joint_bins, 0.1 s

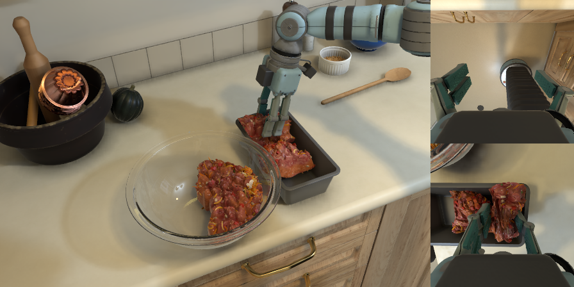R joints 4 76 45 88 -74 -46, 284 -675 987, 25 2 -97, 0 -100 -2, 48. L joints 67 0 46 0 -112 0, 552 211 1059, 0 0 -100, 0 -100 0, 120. Torso joints 446. Camera 642 4 1600, -24 -71 -66, -93 37 -6

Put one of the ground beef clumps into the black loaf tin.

138 130 129 121 117 142 112 128 128 127 128 128 128 255 128
